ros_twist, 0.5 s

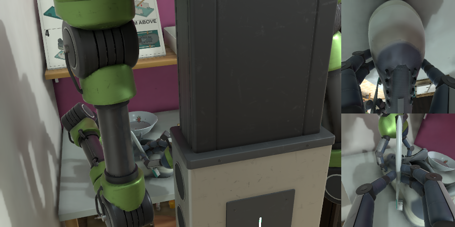R 354 121 864, 70 66 -25, 71 -64 30, 4, tips 0 -10 145, 12 12 146, -12 9 145. L 437 199 811, 2 -37 -93, 95 -29 14, 82, tips 0 49 145, 12 -53 146, -12 -47 146. Base. Camera -625 241 1458, 89 -19 -42, -23 -97 -5

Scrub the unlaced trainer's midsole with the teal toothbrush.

right_twist: {linear: {x: -0.042, y: -0.026, z: 0.004}, angular: {x: 0.00, y: -0.01, z: 0.36}}
right_gripper: {position: 0.000}
right_thumb: {thumb_x: 0.000, thumb_y: 0.000, thumb_z: 0.000}
right_index: {index_x: 0.000, index_y: 0.000, index_z: 0.000}
right_middle: {middle_x: 0.000, middle_y: 0.000, middle_z: 0.000}
left_twist: {linear: {x: 0.000, y: 0.000, z: 0.000}, angular: {x: 0.00, y: 0.00, z: 0.00}}
left_gripper: {position: 0.067}
left_thumb: {thumb_x: 0.000, thumb_y: 0.000, thumb_z: 0.000}
left_index: {index_x: 0.000, index_y: 0.000, index_z: 0.000}
left_middle: {middle_x: 0.000, middle_y: 0.000, middle_z: 0.000}
cmd_vel: {linear: {x: 0.000, y: 0.000}, angular: {z: 0.000}}
